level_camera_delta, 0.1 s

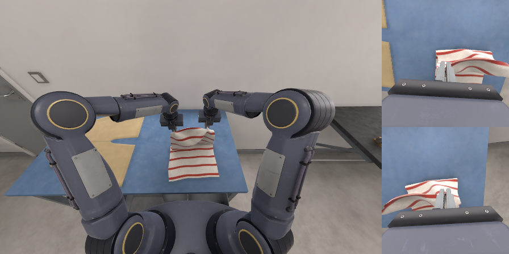R 94 543 490, 0 98 20, 100 0 1, 4. L -93 544 463, 0 98 21, 100 0 1, 3. Base. Camera 960, 0 75 66, 100 0 0

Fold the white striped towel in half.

R502515474496500500496 L502514475496500500498 B500500500
